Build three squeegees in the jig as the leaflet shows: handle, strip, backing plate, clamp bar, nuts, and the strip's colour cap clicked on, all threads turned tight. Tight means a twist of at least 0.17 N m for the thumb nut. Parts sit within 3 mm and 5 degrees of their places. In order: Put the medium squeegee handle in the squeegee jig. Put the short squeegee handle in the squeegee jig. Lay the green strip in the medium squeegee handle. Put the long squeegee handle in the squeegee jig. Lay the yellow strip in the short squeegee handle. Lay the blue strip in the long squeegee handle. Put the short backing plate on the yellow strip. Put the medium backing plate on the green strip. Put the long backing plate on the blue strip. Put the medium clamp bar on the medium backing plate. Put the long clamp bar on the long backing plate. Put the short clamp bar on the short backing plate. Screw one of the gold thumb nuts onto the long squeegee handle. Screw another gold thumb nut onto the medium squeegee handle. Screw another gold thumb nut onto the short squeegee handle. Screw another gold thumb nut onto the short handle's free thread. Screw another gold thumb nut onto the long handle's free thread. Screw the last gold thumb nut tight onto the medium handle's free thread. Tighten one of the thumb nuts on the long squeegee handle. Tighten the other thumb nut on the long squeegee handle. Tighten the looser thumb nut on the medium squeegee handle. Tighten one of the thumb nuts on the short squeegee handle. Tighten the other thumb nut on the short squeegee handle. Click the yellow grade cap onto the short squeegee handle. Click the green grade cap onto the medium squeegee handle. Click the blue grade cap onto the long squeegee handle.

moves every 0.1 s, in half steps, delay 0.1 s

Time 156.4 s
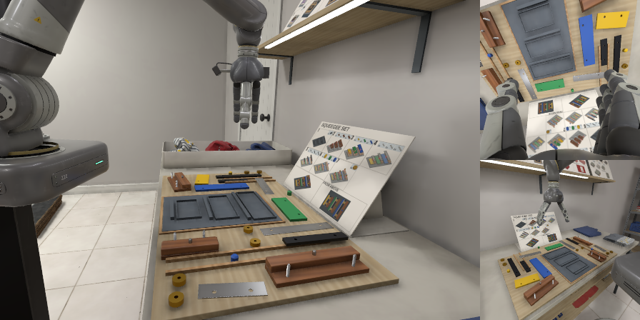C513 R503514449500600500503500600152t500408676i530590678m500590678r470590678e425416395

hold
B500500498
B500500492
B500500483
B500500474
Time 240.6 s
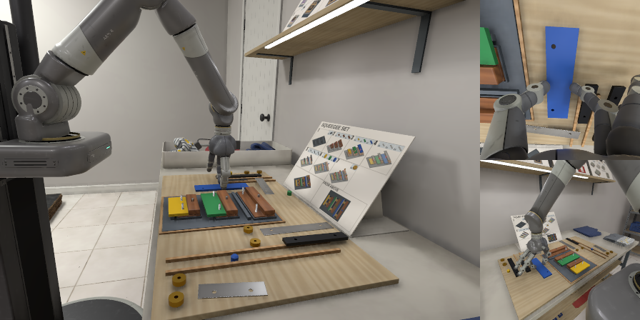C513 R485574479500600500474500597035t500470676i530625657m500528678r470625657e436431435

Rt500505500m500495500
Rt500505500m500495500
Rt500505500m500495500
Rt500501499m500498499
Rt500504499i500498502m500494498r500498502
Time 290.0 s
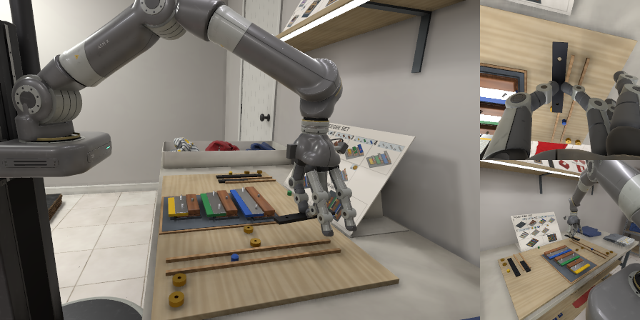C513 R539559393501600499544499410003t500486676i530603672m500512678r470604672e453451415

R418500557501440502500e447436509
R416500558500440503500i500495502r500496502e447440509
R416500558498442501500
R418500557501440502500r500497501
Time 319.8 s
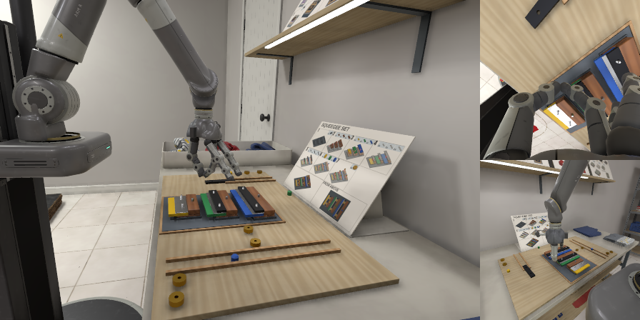C513 R470559459501600500590499456000t500490676i530614665m500509678r470616664e409415436

R500500500m500496499r500497502
R500494500t500501499i500501500m500498499r500500499
R500484500t500495500i500507495m500504500r500506495
R500472500t500490500i500512491m500509500r500511491
R500462500t500490500i500511491m500510500
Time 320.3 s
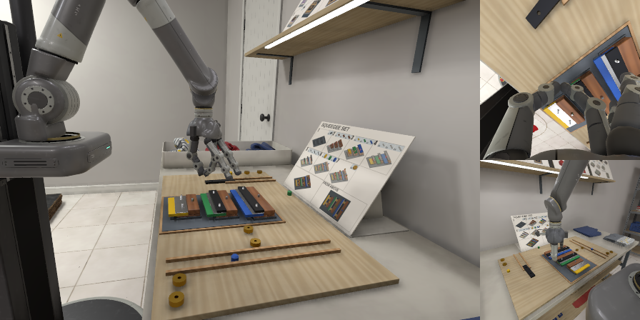C513 R471557459501600500589499455000t500488676i530614666m500510678r470614665e408415435

R500462500m500507500r500507495
R499470498500500503500
R500484500t500499500
Rm500499500
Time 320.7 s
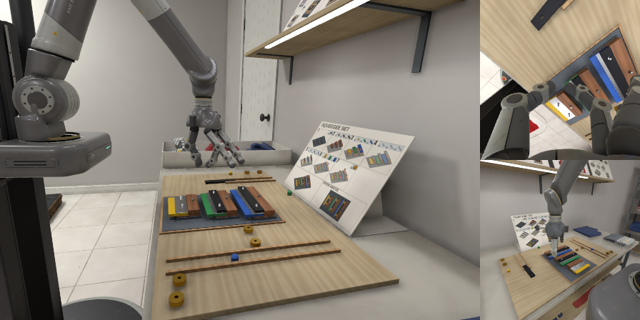C513 R470550458500600500589500455016t500479676i530624657m500519678r470625657e403412434

R500500500m500499500
hold
hold
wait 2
R502488506500504500500t500501500m500499500
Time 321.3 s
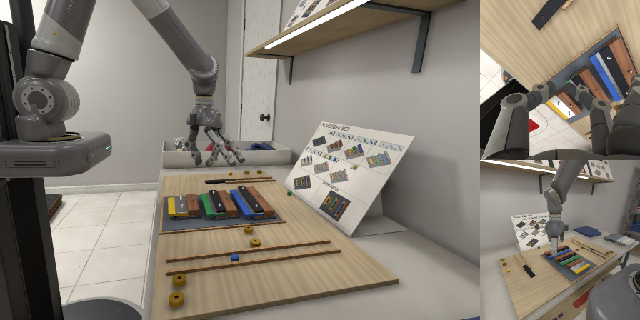C513 R470549458500600500589500455016t500479676i530625657m500518678r470625657e403412434

R506478518500510500500t500505498i500498502m500493498r500498502
R514484547500528500500t500501500i500501500m500499500r500499500
R524496577500546500500t500506498i500497502m500492497r500498502
R530500597500558500500t500500501i500500499m500502501r500501499
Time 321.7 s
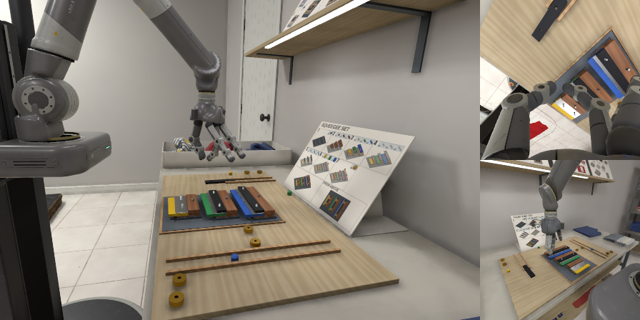C513 R473546466500600500581500442010t500481675i530625657m500515677r470623659e403413435

R531502604500564500500i500501499r500504496
R531514601502562499500i500503497r500503497
R528530593500558497500i500503497r500503497
R521560566500542497500i500505496
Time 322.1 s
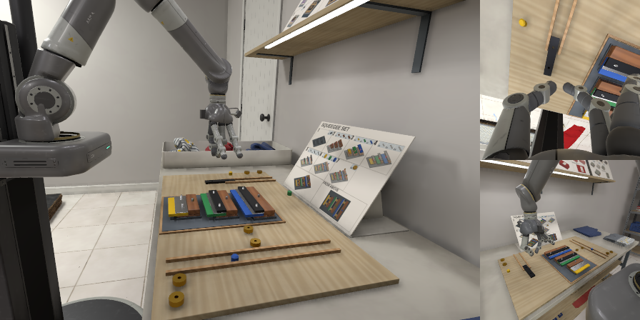C513 R479548488500600500546500411011t500481676i530620661m500516678r470622659e411418446

R511582539502524499500i500505496
R505572514
R501548502502502499500i500503497
R499522498
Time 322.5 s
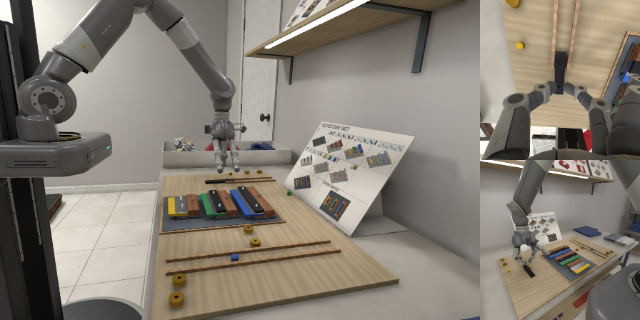C513 R482563496500600499530499405012t500481676i530624658m500516678r470622659e420426457

hold
R500500497
hold
hold
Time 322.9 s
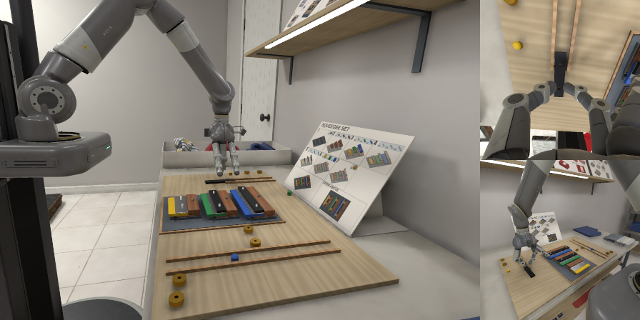C513 R482565496500600500530500405012t500481676i530625657m500516678r470622659e421427458

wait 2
R500512500
R500526500
R500532500
R500530500
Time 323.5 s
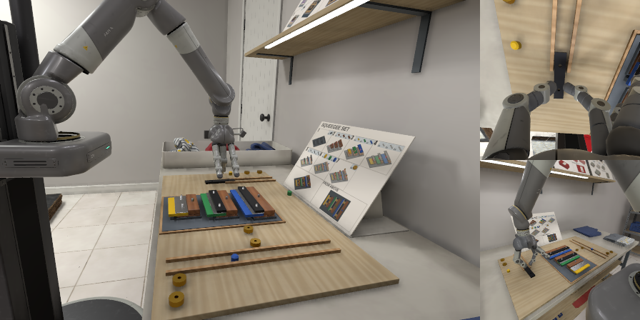C513 R482568496500600500530500405012t500481676i530625657m500516678r470622659e423429459

R499526498
R500520500
R500512500
hold
